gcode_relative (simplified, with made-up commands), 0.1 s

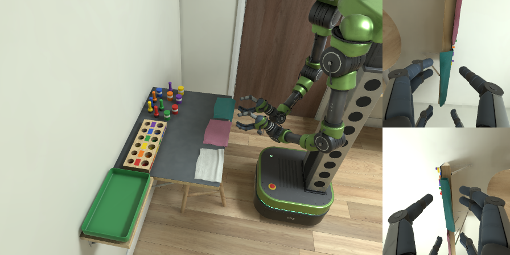R 423 -65 -11, 100 0 0, 0 0 -100, 50, tips 0 -34 145, 12 33 146, -12 33 147. L 423 80 -12, 100 0 0, 0 0 100, 50, tips 0 34 146, 12 -33 147, -12 -33 147. Base. Camera 466 1283 1045, 14 -71 -69, -98 -19 0

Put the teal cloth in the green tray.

T1 G91 G1 X2.6 Y0.0 Z-0.2 A0.0 B0.0 C0.0 S50.6
T2 G91 G1 X2.6 Y-0.2 Z0.6 A0.0 B0.0 C0.0 S50.6
